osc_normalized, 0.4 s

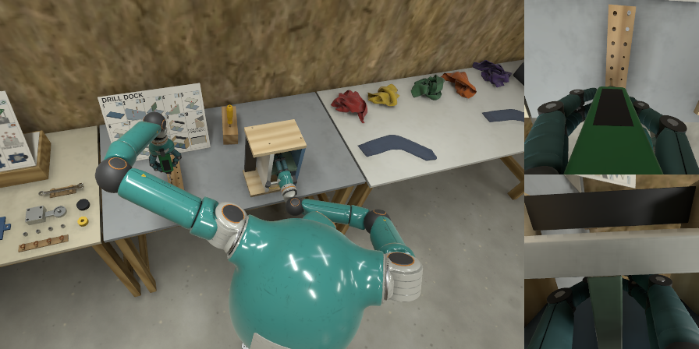R 491 188 147, 85 53 0, 0 1 100, 9, tips 0 -14 145, 12 12 146, -12 12 146. L 308 587 168, 0 -1 -100, 53 -85 1, 35, tips 0 26 145, 12 -26 146, -12 -26 146. Base. Camera -379 83 1235, 58 10 -81, 27 -96 7

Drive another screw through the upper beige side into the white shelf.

[0.000, 0.000, 0.000, 0.000, 0.000, 0.000, 1.00, 0.000, -0.006, 0.007, 0.000, 0.000, 0.000, 0.000, -0.001, -0.007, 0.008, -0.020, 0.183, -0.001, 0.006, 0.001, 0.68, 0.000, 0.000, 0.000, 0.000, 0.000, 0.000, 0.000, 0.000, 0.000, 0.000, 0.000, 0.000]
